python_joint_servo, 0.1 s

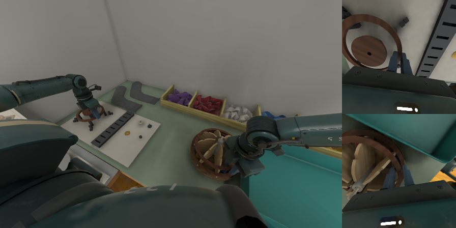R joints 115 22 -128 120 -82 55 -38, 353 -83 899, 0 0 -100, -81 -59 -1, 21. L joints 84 92 -98 82 93 -75 -17, 338 613 879, 0 -1 -100, -11 -99 1, 10. Torso joints 391. Base. Head 26 43. Camera 104 36 1325, 66 32 -68, 44 -90 0
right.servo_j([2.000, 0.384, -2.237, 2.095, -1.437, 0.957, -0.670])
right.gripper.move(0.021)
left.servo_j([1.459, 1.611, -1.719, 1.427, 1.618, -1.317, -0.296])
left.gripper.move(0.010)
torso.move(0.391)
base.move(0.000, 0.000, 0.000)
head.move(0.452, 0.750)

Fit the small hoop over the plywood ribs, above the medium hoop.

right.servo_j([2.008, 0.388, -2.231, 2.098, -1.427, 0.964, -0.675])
left.servo_j([1.464, 1.614, -1.711, 1.433, 1.615, -1.329, -0.293])
left.gripper.move(0.000)
head.move(0.450, 0.747)
